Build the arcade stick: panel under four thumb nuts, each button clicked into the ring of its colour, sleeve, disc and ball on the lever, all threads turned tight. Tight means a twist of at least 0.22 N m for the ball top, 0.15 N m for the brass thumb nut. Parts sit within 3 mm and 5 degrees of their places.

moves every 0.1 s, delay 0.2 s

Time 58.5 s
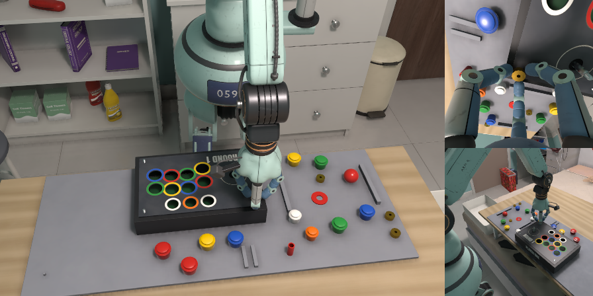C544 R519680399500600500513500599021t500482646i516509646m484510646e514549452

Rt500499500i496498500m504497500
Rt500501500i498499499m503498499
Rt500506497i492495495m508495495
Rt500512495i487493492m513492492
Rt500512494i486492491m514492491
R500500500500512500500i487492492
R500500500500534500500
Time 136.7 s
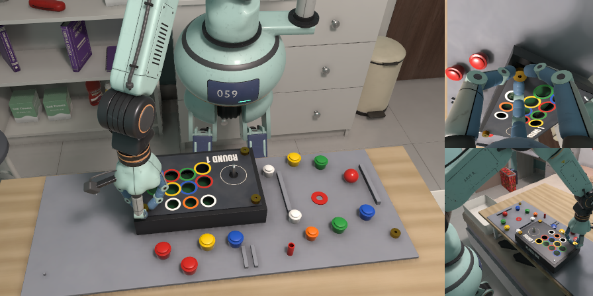C544 R461680392500600499514501599015t500486646i514509646m486508645e485557449

hold
Rt500508496i490494495m509494495
R500500499500496500500t500503499i497498499m503498499
R500500500500477500500t500499500i501501500m499500500
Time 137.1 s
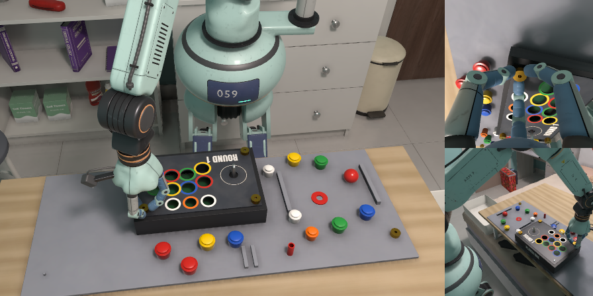C544 R461680392500600499519501598015t500486646i515509646m486508645e485557449

R500500500500456500500t500497500i503501500m497501500
R500501500501446500500t500496500i504502500m496502500
R500501500501445500500i503501500
R500500501500444500500t500496500i501500500m499501500
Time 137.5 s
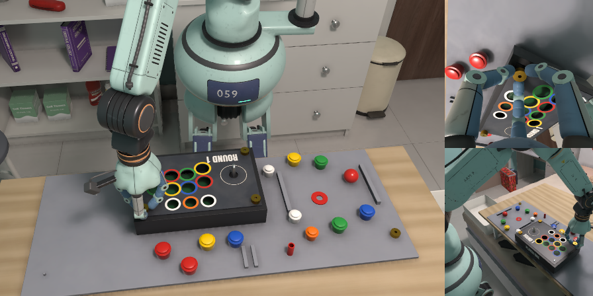C544 R461680392500600499475501597020t500484646i517510646m484509646e485557449

R500500501500445500500t500497500i501500500m499501500
R500500501500445501500t500497500
R500500500500444501500m499501501
R500500500500444500500m499501501
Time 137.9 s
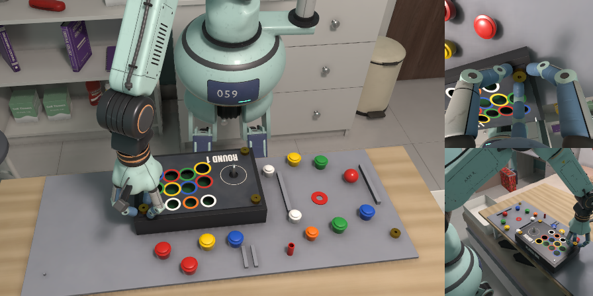C544 R461680392500600500412500547026t500479646i519511646m482510646e485557449

R500500500501444500500
R500500500501443500500
R500500500500443500500
R500500500500445500500
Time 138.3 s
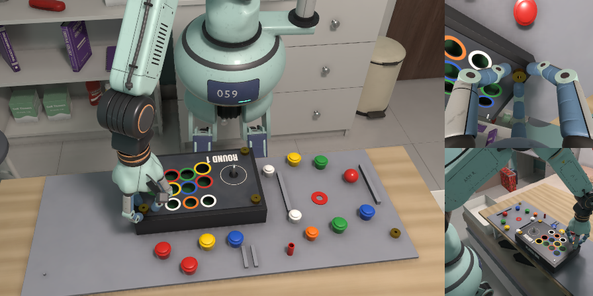C544 R461680392500600500406500466028t500478646i519511646m481511647e485557449

R500500500500444501500
R500500500500444501500
R500500500500444500500
R500500500501444500500
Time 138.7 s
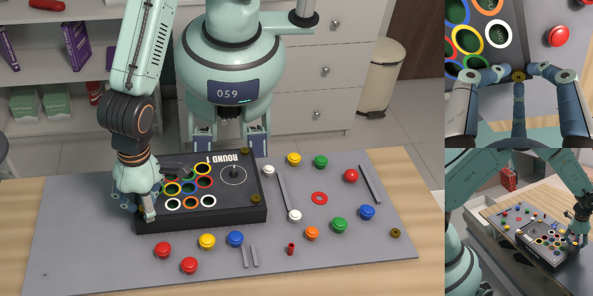C544 R461680392500600500462499408028t500478646i519511646m481511647e485557449

R500500500501443501500
R500500500500444501500
R500500500500445500500
R500500500500444500500
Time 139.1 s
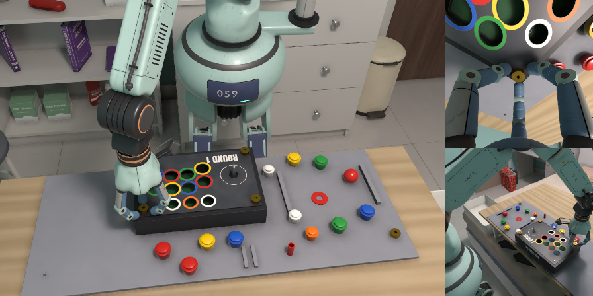C544 R461680392500600500534500406028t500478646i519511646m481511647e485557449

R500500500500444500500
R500500500500444501500
R500500500500443501500
R500500500501444501500
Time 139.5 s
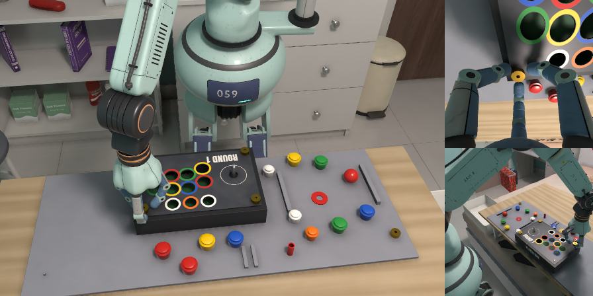C544 R461680392500600499596500471028t500478646i519511646m481511647e485557449

R500500500501445500500
R500500500500444500500
R500500500500448500500
R500500500500468501500
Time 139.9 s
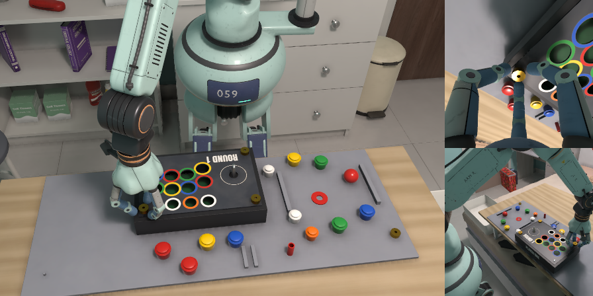C544 R461680392500600500586500552028t500478646i519511646m481511647e485557449

R500500500500489500500
R500500500500498500500
hold
hold
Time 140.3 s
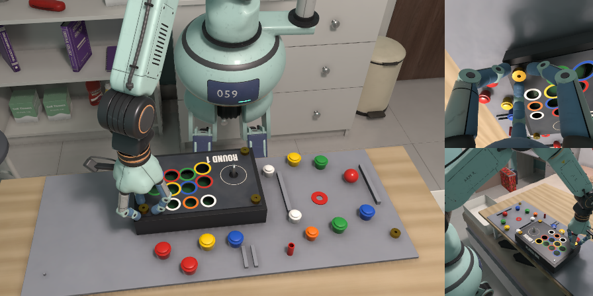C544 R461680392500600500559500581028t500478646i519511646m481511647e485557449

Rt500504501i497498501m505497500
hold
Rt500504500i496498500
Rt500506500i495497500m505497500
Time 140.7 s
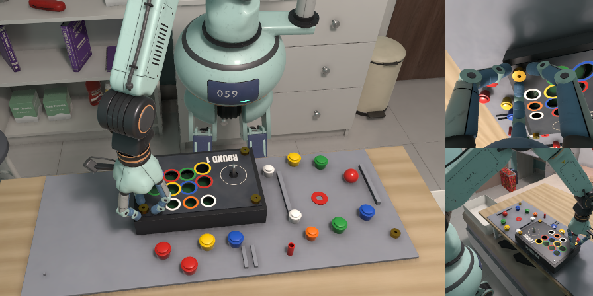C544 R461680392500600500559500581023t500481647i518510647m484510647e485557449

Rt500506500i495497500m505497500
Rt500501500i499500500m505497500
Rt500504498i495497497m505497497
Rt500508495i489494493m510494493
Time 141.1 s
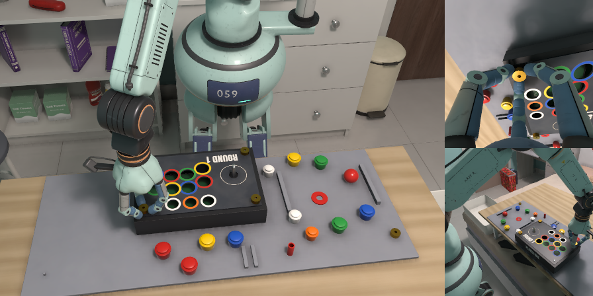C544 R461680392500600500559500581017t500483648i516509648m487508648e485557449

R500500500500504500500t500510495i487493493m511493493
R500500500500523500500i488494494
R500499500500544500500
R500499500500554499500m511493494
R500499500499556499500t500511495i486494493m512492493
